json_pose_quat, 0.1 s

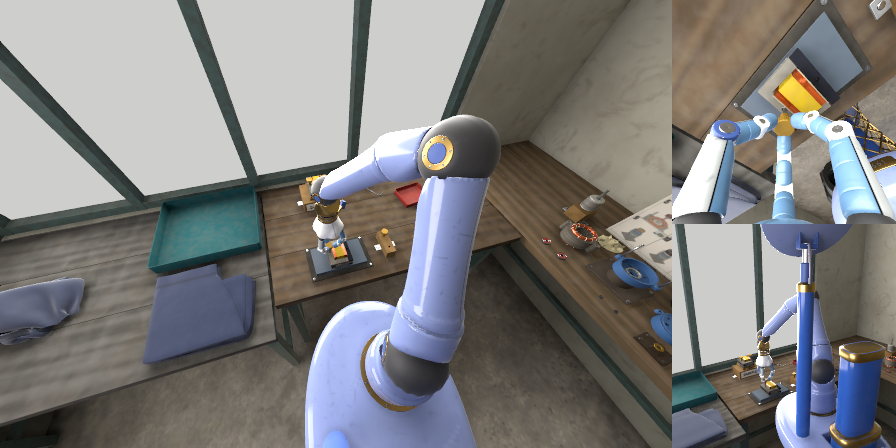R 431 120 107, 1 -1 -100, -91 -41 0, 19, tips 0 -17 146, 15 9 146, -15 9 146. Base. Camera 15 143 755, 61 -7 -79, -11 -99 0
{"arm": {"position": [0.431, 0.120, 0.107], "rotation": [0.003, 0.840, -0.543, 0.005], "gripper": 0.019, "thumb": [0.000, -0.017, 0.146], "index": [0.015, 0.009, 0.146], "middle": [-0.015, 0.009, 0.146]}, "base": [0.000, 0.000, 0.000]}

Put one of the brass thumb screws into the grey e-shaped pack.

{"arm": {"position": [0.430, 0.121, 0.098], "gripper": 0.004, "thumb": [0.000, -0.002, 0.139], "index": [-0.007, -0.002, 0.133], "middle": [0.007, -0.001, 0.134]}}
